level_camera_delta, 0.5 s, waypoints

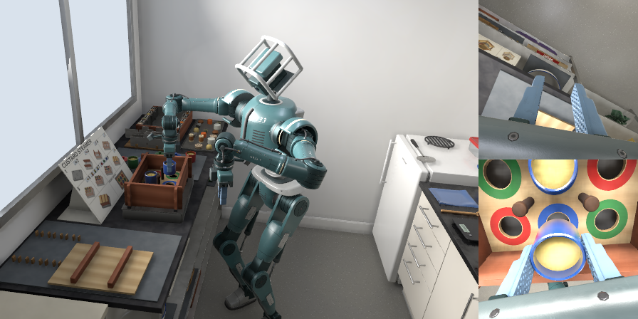R -256 855 1633, -1 100 0, -11 0 99, 55. L -11 751 1221, 0 100 0, 20 0 -98, 34. Base. Camera 1838, 3 44 90, 100 -6 0

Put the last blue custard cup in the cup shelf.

R500559500500500500491 L500500500 B500500500
